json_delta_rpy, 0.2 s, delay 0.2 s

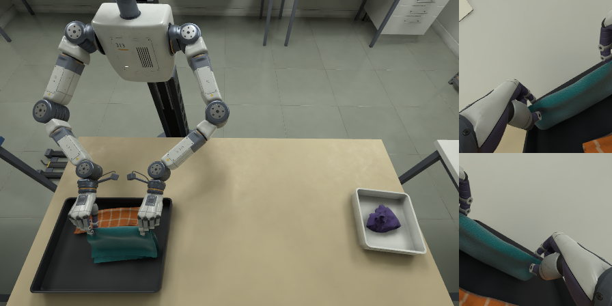R 777 -104 106, 62 12 -78, 78 0 62, 0, tips 16 37 125, 16 59 126, 7 45 63, -10 43 56, -22 42 51. L 776 86 105, 62 -12 -78, -78 0 -62, 0, tips 16 -38 123, 16 -61 125, 6 -45 63, -10 -43 56, -22 -42 51. Base. Camera 1000 383 992, -54 1 -84, 0 100 2

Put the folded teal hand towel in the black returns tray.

{"right": {"position": {"x": -15.8, "y": -0.7, "z": -17.5}, "rotation": {"roll": -0.2, "pitch": 4.4, "yaw": -0.1}}, "left": {"position": {"x": -15.8, "y": 0.4, "z": -17.5}, "rotation": {"roll": -0.1, "pitch": 4.3, "yaw": 0.0}, "thumb": {"thumb_x": 0.4, "thumb_y": -0.9, "thumb_z": -0.1}}}
